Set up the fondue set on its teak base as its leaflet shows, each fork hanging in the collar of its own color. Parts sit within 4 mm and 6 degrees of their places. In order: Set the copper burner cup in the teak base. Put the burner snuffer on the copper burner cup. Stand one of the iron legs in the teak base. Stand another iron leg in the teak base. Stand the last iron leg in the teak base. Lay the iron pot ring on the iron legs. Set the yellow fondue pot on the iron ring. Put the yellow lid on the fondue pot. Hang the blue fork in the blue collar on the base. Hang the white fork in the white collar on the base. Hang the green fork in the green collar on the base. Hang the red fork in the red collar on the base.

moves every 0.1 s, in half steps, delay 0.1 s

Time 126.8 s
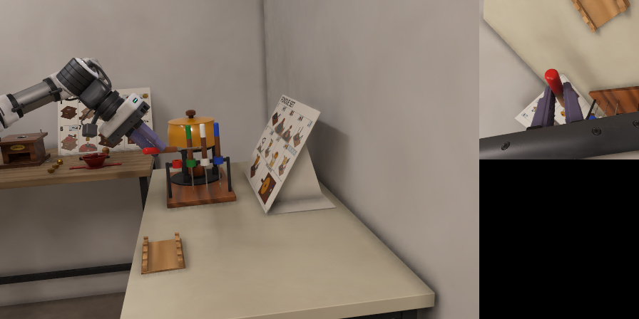C515 R453553495567574510426563523014e385518575

R504428531464458487500
R504432534464458487500
R504438537462460486500
R504448543462460486500
R505460553461460487500
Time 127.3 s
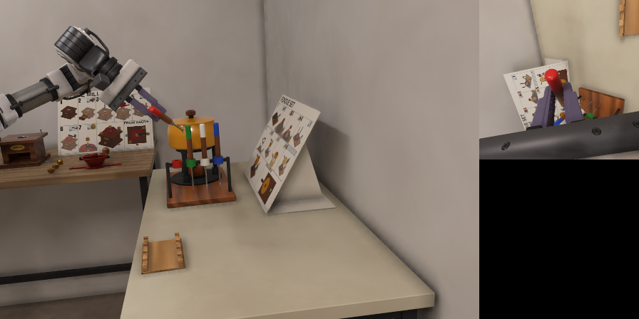C515 R453537504571570511434571476014e381518579

R504476564461462487500
R503490574461462487500
R501498578461462487500e463552545
R501500578460464486500
R501500581460464486500
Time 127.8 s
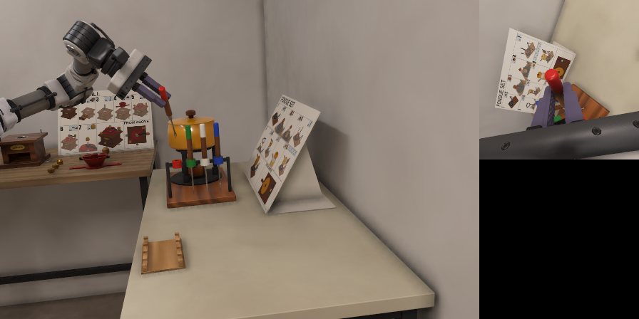C515 R454533525575565512462557428014e370530591

R498498581458464487500
R497500579458464487500
R494500579458464487500
R494500579458466487500
R492498578458466487500
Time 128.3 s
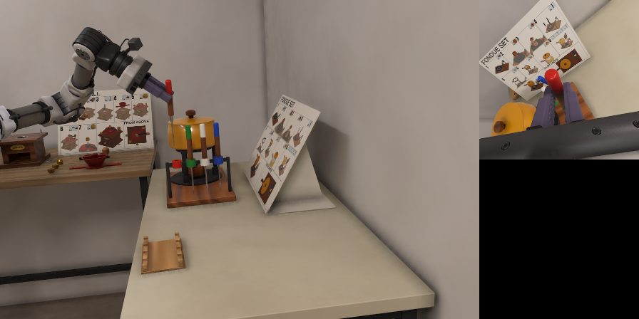C515 R453533546579561512495526403014e358545599

R493500575459468488500
R494506565465472489500
R495522542478482493500
R498534515492492497500
R500526503499498499500e497530497
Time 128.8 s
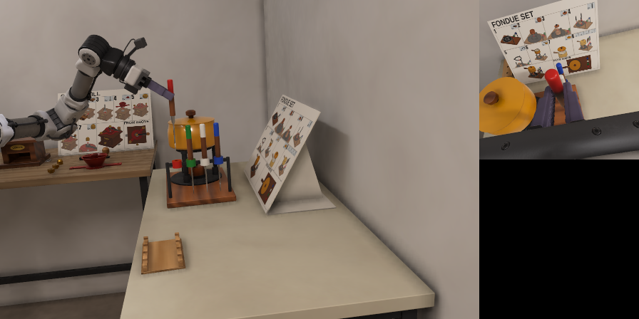C515 R451537560581558513517500401014e351557601

Re503516497
hold
hold
R499512501
R499528501
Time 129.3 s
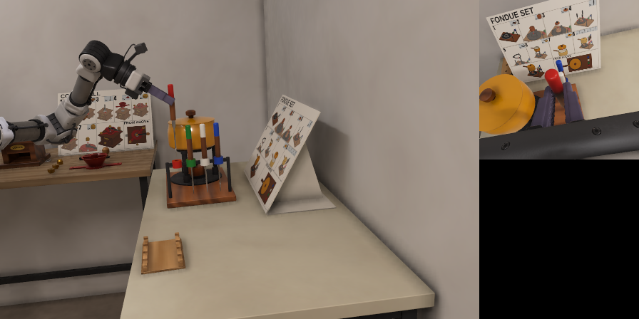C515 R451538560581558514517500401014e351559601

R499538501
R499544501
R499556501
R500566500
R499570499
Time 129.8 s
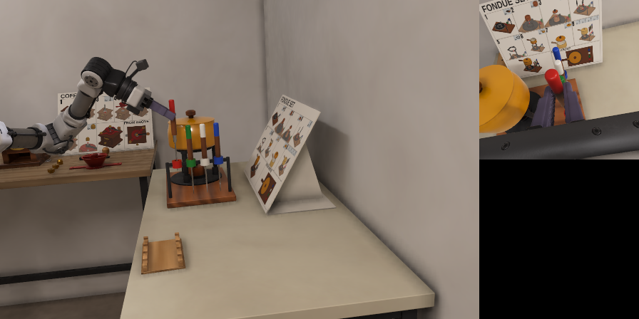C515 R451553561581557514517500401014e346570600

R499566499
R500552500
R500538500
R500530500
R500526500
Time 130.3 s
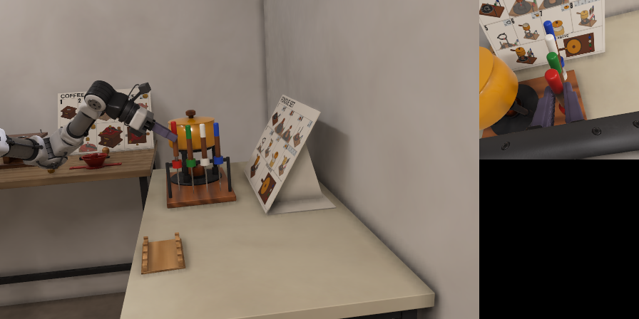C515 R451566561581558514517500401014e341580598

R500516500
hold
hold
R500500500499500501513
hold
hold
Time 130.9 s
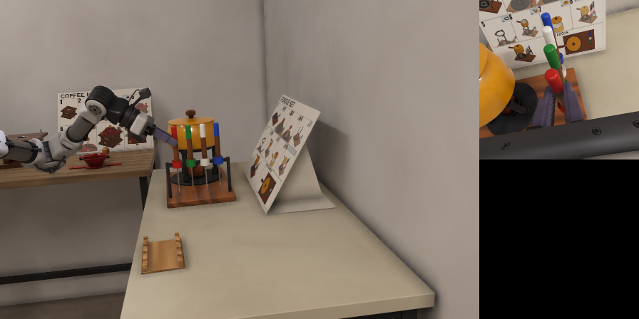C515 R451568561581558514517499401014e341581598

hold
R500500500
hold
R494488500
R482468498
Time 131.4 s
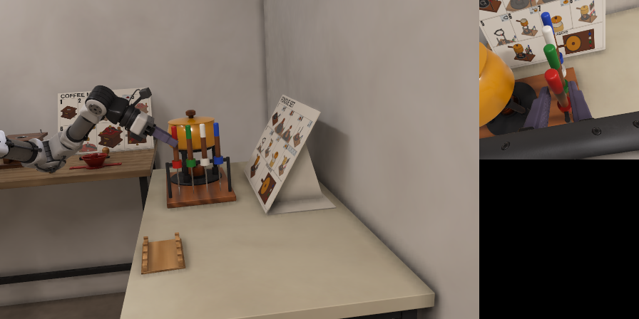C515 R451568561580558514517499401027e341581598

R472446496
R465430494
R464422493500500500540
R464418493500500500540
R465418494500500500540
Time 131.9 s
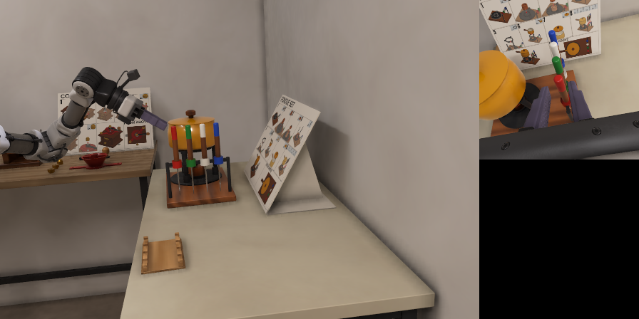C515 R444553559581558513517499401027e342572601

R468418494500500500540
R472426496
R478440496
R485462498
R493484498
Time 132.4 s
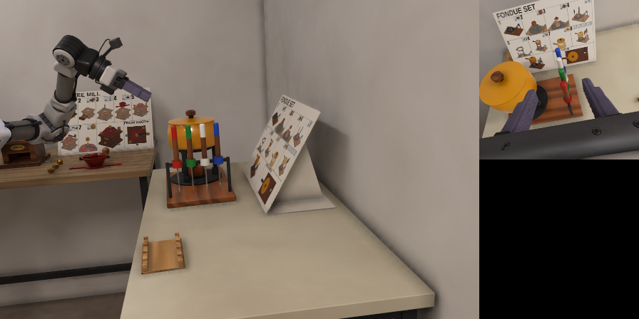C515 R435531558581558513517499401067e344556604

hold
hold
hold
hold
hold
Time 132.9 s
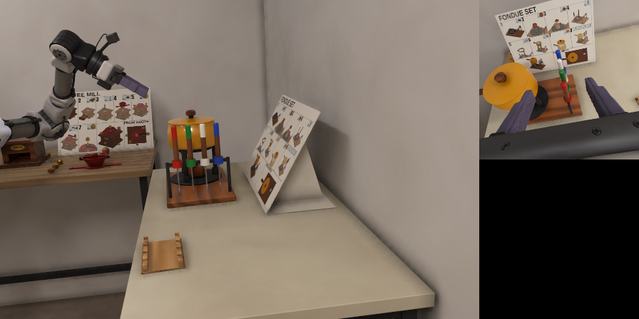C515 R434531558581558513517499401075e344556604

hold
R501500501
hold
hold
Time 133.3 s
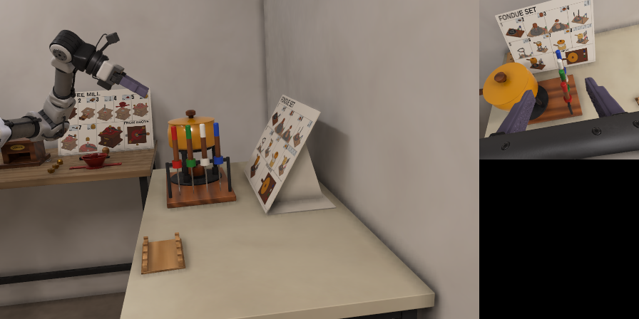C515 R435531558581558513517499401075e344556604

hold
hold
hold
hold
hold
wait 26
done
